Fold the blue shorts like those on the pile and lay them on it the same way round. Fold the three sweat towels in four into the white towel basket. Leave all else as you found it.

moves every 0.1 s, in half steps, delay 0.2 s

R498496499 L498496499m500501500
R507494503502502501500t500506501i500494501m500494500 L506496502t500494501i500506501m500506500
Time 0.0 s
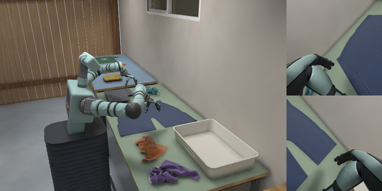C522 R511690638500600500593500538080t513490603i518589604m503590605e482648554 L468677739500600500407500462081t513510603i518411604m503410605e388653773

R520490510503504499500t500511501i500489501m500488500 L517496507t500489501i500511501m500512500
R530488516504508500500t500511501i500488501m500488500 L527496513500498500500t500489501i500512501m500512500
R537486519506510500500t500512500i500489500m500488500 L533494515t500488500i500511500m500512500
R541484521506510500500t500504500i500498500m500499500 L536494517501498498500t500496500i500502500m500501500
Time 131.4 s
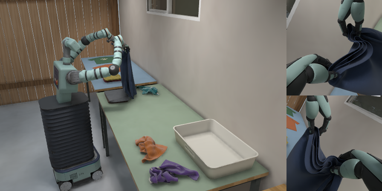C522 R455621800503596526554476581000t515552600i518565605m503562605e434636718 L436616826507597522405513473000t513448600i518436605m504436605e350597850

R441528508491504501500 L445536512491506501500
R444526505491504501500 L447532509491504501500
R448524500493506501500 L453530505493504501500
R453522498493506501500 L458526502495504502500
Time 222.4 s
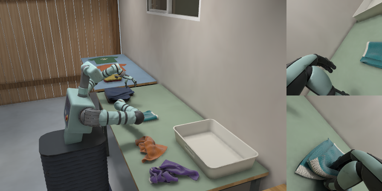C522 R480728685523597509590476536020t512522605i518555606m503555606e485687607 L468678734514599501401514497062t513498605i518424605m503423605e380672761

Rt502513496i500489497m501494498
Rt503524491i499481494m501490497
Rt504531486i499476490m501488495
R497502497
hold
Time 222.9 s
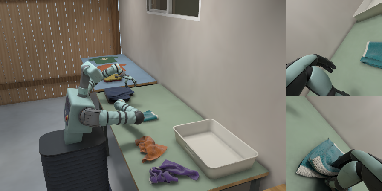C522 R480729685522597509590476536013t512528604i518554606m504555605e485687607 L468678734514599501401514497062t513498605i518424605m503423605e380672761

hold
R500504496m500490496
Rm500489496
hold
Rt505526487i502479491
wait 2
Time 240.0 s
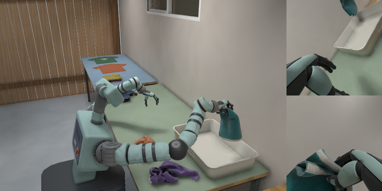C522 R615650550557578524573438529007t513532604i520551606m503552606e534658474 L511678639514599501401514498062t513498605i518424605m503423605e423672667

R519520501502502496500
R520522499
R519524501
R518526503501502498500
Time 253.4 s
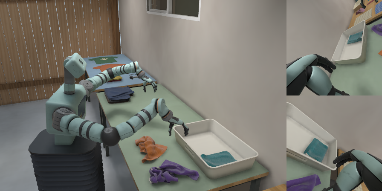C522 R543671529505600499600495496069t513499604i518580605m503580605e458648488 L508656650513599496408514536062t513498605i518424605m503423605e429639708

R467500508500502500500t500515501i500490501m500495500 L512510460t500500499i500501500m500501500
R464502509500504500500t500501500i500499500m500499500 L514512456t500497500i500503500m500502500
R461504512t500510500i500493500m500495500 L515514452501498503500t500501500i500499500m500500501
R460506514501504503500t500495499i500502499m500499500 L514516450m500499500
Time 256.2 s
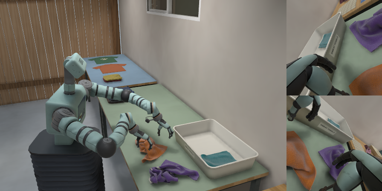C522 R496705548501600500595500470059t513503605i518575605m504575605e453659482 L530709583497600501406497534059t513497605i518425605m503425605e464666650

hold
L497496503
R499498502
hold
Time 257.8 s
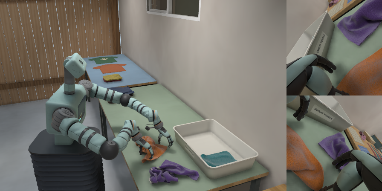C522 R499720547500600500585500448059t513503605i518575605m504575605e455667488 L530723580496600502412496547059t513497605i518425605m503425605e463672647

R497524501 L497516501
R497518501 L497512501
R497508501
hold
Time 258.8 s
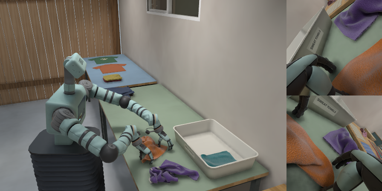C522 R499728547499600500584500446059t513503605i518575605m504575605e454672490 L530730580496600502412496546059t513497605i518425605m503425605e462675646

hold
hold
hold
L497502501
L497508501
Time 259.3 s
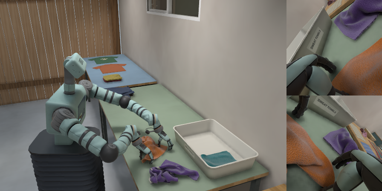C522 R499728547500600500584500446059t513503605i518575605m504575605e454672490 L529730581496600502412496546059t513497605i518425605m503425605e462675646

L497508501
hold
L497506501
L497504501
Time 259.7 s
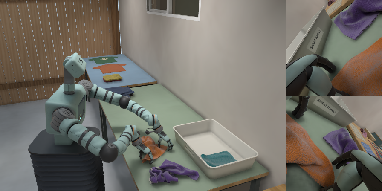C522 R499728547500600500584500446059t513503605i518575605m504575605e454672490 L530730581497600502411496546059t513497605i518425605m503425605e461675646

hold
Lt500499499
Li500499500
Lm500500501
hold
Lt500499500
Rt500502500i500498500m500497500 Lt500495501i500503500m500503501
Rt500504500i500496500m500495500 Lt500493500i500505500m500505500
Ri500496500m500495500
Rt500504500i500496500m500495500 Lt500495500i500505500m500505500
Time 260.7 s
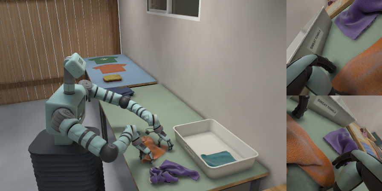C522 R499728547500600500584500446059t513503605i518575605m504575605e454672490 L530730581497600502411497546058t513496604i518425605m503425605e461676646

Rt500504500i500496500m500495500 Lt500494500i500505500m500505500
Rt500504500i500496500m500495500 Lm500505500
Rt500504500i500495500m500495500 Li500505500m500505500
Rt500504500i500495500m500495500 Lt500496500i500505500m500505500
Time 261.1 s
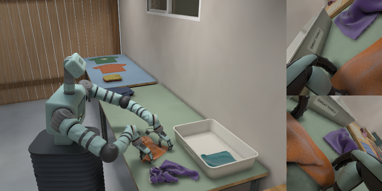C522 R499728547500600500584500446049t513508605i517570605m504568605e454672490 L530730580497600502411496546049t513490604i517429605m503429605e461675646

Rt500504500i500495500m500495500 Lt500496500m500505500
Rt500504500i500495500m500495500 Lm500505500
Rt500504500i500495500m500495500 Lt500496500i500505500m500504500
Rt500504500i500494500m500495500 Lt500496500m500505500
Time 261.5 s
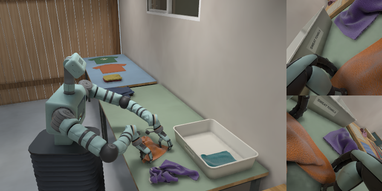C522 R499728547500600500584500446039t513512605i517565605m504562605e454672490 L530730581497600502411496546042t512487604i517430605m503435605e461675646

Rt500505500i500494500m500495500 Lt500496500i500501500m500504500
Rt500505500i500494500m500495500 Lt500496500m500504500
Rt500505500i500494500m500495500 Lt500496500m500505500
Rt500505500i500494500m500495500 Lt500496500
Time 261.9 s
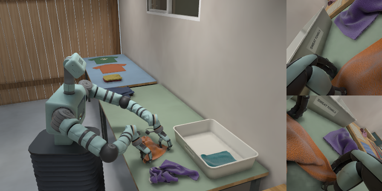C522 R499728547500600500584500446028t513517605i517558606m504556605e454672490 L530730581497600502411496546037t512485604i517431605m503441605e461675646

Rt500506500i500494500m500495500 Lt500496500m500505500
Rt500506500i500494500m500495500 Lt500495500m500505500
Rt500506500i500494500m500495500 Lm500505500
Rt499506500i500493500m500495500 Lt501495500m500505500
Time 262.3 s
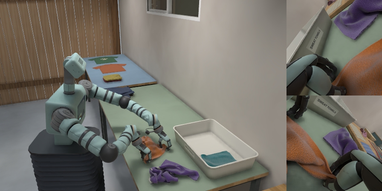C522 R499728547500600500584500446016t513522605i517551606m504551605e454672490 L529730581496600502412496546034t512484604i517430605m503445605e461675646

Rt499506500i500493499m500495500 Lt501495500m500505500
Rt500507499i500491498m500495500 Lt501495500m500505500
Rt500508499i500491497m500495500 Lt500494500m500505500
Rt500504499i500496499m500494500 Lt500498500m500505500
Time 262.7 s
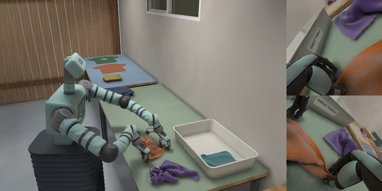C522 R499728547500600500584500446006t513527605i518547607m504545605e454672490 L529730581496600502412496546029t512482605i517430605m504451605e461675646

Rt501511497i499492497m500498498 Lm500506499
Rt502523492i498484494m500494496 Lm500506499
Rt504533485i497477489m501491494 Lm500507499
Rt505535483i498475488m501489494 Lt501491498i500504500m500503498
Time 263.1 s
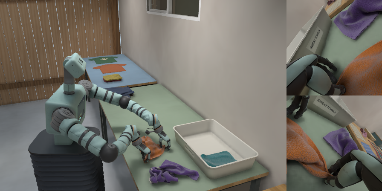C522 R499728547500600500584500446003t512528606i518545606m504541606e454672490 L529730581496600502412495546026t512482605i517431605m503456606e461675645

Ri500475488m502490494 Lt502479494i500512499m501506496
Lt503468489i500519497m501509494
Rm502490494 Lt504467487i500519496m501511494
Li500513496m501511495
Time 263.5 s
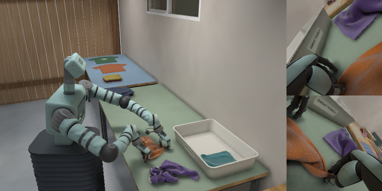C522 R499728547500600500584500446000t512530605i518544606m503540605e454672490 L529730581496600502412496546017t513477604i517437605m503458605e461675645

Lt501477489i500509497m502513494
hold
Lt501477489i499509497m501514493
Lt501476488i499510497
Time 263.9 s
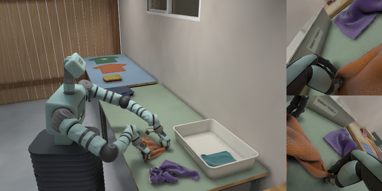C522 R499728547500600500584500446000t512530605i518544606m503540605e454672490 L529730581496600502412496546002t516467602i518447603m503459606e461675645

hold
Lt501475488i500511497
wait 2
Lt501474487
L497502501i499512496
R499492502502500501500 L497488503499502497500
R499484502 L494474504497504497500m501514492
R498476504502498501500 L493466506497502497500
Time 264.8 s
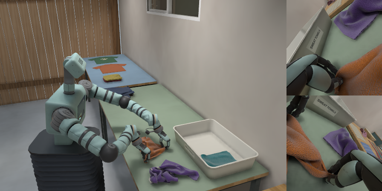C522 R499728547500600500584500446000t512530605i518544606m503540605e454672490 L529730581496600502412496547001t516466603i518447604m504459606e461675646

R498466506500496500500 L493462508499502497500
R498460506498496499500 L492460510
R500458506498496499500 L493460508500502500500i500513495
R499458508500496500500 L494456509498502499500
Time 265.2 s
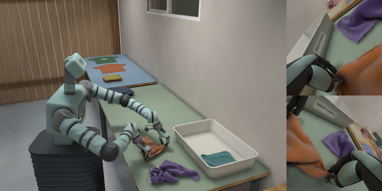C522 R499723548499600501585502447000t512530605i518544606m503540605e455670489 L529724582499600501413499548000t517465603i517447604m503458607e462674650

R500456506500494500500 L494454510498502499500
R501452507499494497500 L493454512
R501450509499494497500 L493450512
R501448509500492500500 L492448514498500499500
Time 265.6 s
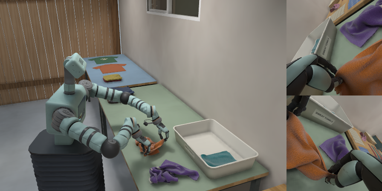C522 R499714549499600500587501450000t512530605i518544606m503540605e456665489 L528715584500600500413500550000t517465603i517447604m503458607e462670655

R501446509498492499500 L491446516
R501444509499490497500 L492444519498500499500
R502444512501490498500 L492444520498500499500
R504442512500488496500 L491442522496498498500
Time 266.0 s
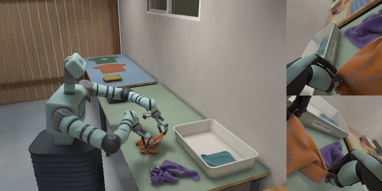C522 R500703551500600500589499455000t513530605i518544606m503540605e458658489 L527704587500600499413501550000t517465603i517447604m503458607e463665659

R506440513500486496500 L492442525
R507440516502486496500i497475487 L491440527496496498500
R507440514502486496500 L492440525496496498500
R508438512500486494500e503486503 L492438525496496498500
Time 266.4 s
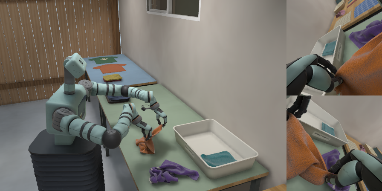C522 R502691553503600500593497464000t513530605i518544606m503540605e459651489 L525692591501600497413503549000t517465603i517447604m503458607e463660665

R508438512500486494500 L493438523496494498500
R511438511502484494500 L494438521496494498500
R511438509502484494500 L494436519494494498500
R512438507502486494500 L496438516494494498500
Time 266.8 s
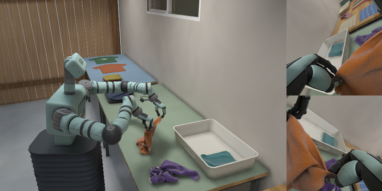C522 R504678556507600501596494474000t513530605i518544606m503540605e460646490 L524679597503600494411506546000t517465603i517447604m503458607e462653671

R514436503502488494500 L495438513496494498500
R514436502502488494500 L497436512496494498500
R515438500500488496500 L497436507497494497500
R515438500502488496500e503492508 L498438506497492497500
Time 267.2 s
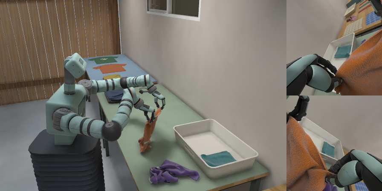C522 R508664558510599504598490485000t513530605i518544606m503540605e460642490 L523665601505599490409509541000t517465603i517447604m503458607e461646674

R513438499502488494500 L499438508497492497500
R513440499502488494500 L500440506495494496500
R514440502502488494500 L498440506495494496500
R514440502502488494500 L498440506497492497500
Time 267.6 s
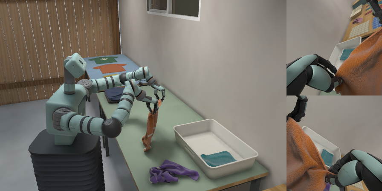C522 R512651558513599506599488494000t514530605i518545606m503540605e460638491 L524651602508599488408512536000t516465603i517447604m503458607e461639674

R514444502502488494500 L500442506497492497500
R514444502502490494500 L498444506497494497500
R513446499502490494500 L498446506497494497500
R513446501502490494500 L500448506497494497500
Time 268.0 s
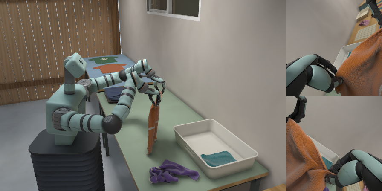C522 R516638559515598509599484503000t514530605i518545606m503539605e460634493 L524639603511598486406515531000t516465603i517447604m503458607e460632673

R513448501504490495500 L498450504497494497500
R513452501504490495500 L498452504497492497500
R511456500502492496500e507494520 L498452504497492497500
R511458500502492496500 L499456502498494495500
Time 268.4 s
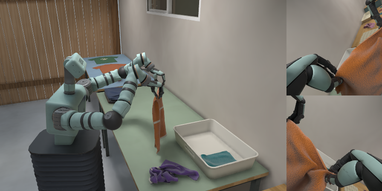C522 R519627559518598512598481510000t514530605i518545606m503539605e461630496 L524628605514598484405518526000t516465603i517447604m503458607e460626671

R510458502502492494500 L499460502498496495500
R508462501502494496500 L498462504499494497500
R508464501503494497500 L497464503499494497500
R506468500503494497500 L497468501499496497500
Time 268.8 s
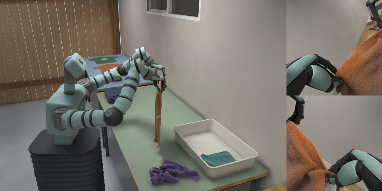C522 R523618559519597515596478516000t514530605i518545606m503539605e462627499 L525618605518597483405522521000t516465603i517447604m503458607e459621669

R504474500502494496500 L500474500499496497500
R502482501 L500482500
hold
hold
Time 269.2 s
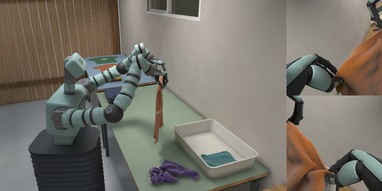C522 R525611559520596517595476520000t514530605i518545606m503539605e462624502 L525612606520596483404523518000t516465603i517447604m503458607e458617667

L496498500
hold
hold
hold
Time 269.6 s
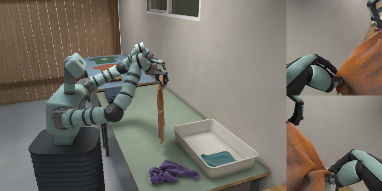C522 R525611559521596517595476520000t514530605i518545606m503539605e462624502 L525611606520596483404523517000t516465603i517447604m503458607e458617667

hold
R496498498
hold
R496496498
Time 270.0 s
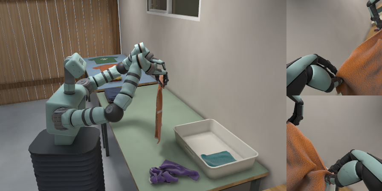C522 R525611559521596517595476520000t514530605i518545606m503539605e462624502 L525611605520596483404523517000t516465603i517447604m503458607e458617667

hold
hold
hold
hold
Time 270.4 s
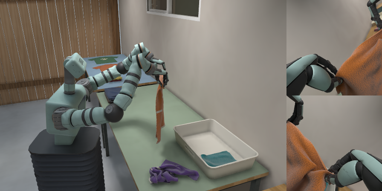C522 R525611559521596517595476520000t514530605i518545606m503539605e462624502 L525611605520596483404523517000t516465603i517447604m503458607e458617667

hold
hold
hold
hold
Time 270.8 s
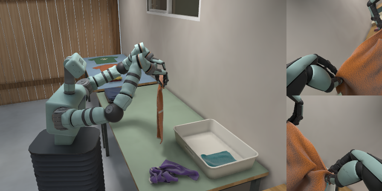C522 R525611559521596517595476520000t514530605i518545606m503539605e462624502 L525611605520596483404523517000t516465603i517447604m503458607e458617667

hold
hold
hold
hold
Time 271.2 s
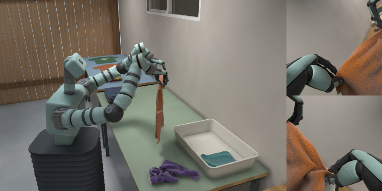C522 R525611559521596517595476520000t514530605i518545606m503539605e462624502 L525611605520596483404523517000t516465603i517447604m503458607e458617667

hold
hold
hold
hold
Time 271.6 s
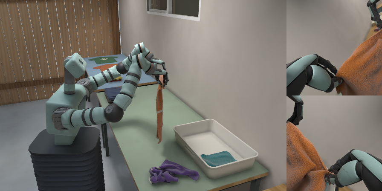C522 R525611559521596517595476520000t514530605i518545606m503539605e462624502 L525611605520596483404523517000t516465603i517447604m503458607e458617667

hold
hold
hold
hold
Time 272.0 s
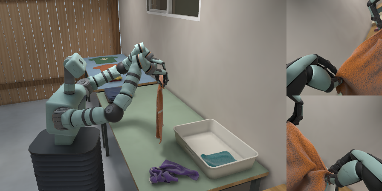C522 R525611559521596517595476520000t514530605i518545606m503539605e462624502 L525611605520596483404523517000t516465603i517447604m503458607e458617667

hold
hold
hold
hold
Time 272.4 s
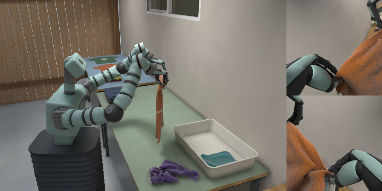C522 R525611559521596517595476520000t514530605i518545606m503539605e462624502 L525611605520596483404523517000t516465603i517447604m503458607e458617667

hold
hold
hold
hold
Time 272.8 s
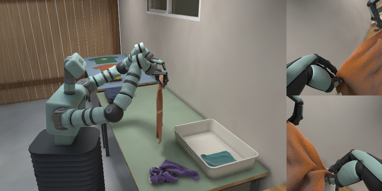C522 R525611559521596517595476520000t514530605i518545606m503539605e462624502 L525611605520596483404523517000t516465603i517447604m503458607e458617667

hold
hold
hold
hold
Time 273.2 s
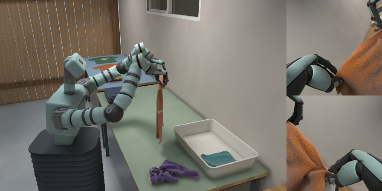C522 R525611559521596517595476520000t514530605i518545606m503539605e462624502 L525611605520596483404523517000t516465603i517447604m503458607e458617667

hold
hold
hold
hold
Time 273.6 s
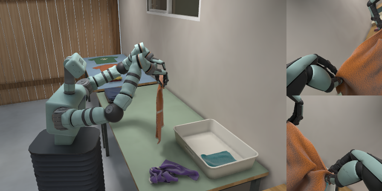C522 R525611559521596517595476520000t514530605i518545606m503539605e462624502 L525611605520596483404523517000t516465603i517447604m503458607e458617667

hold
hold
hold
hold
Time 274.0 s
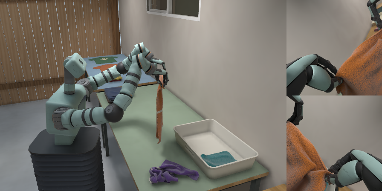C522 R525611559521596517595476520000t514530605i518545606m503539605e462624502 L525611605520596483404523517000t516465603i517447604m503458607e458617667

hold
B501506508
B501516523
L498498510 B502528538
B502537551
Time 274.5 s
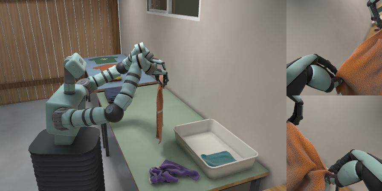C522 R525611560521596518595476521000t514530605i518545606m503539605e463624504 L525611607521596483404523516000t516465603i517447604m503458607e458617669

B502544561
L494498510497500501500 B502547566
B503547565
B502543560
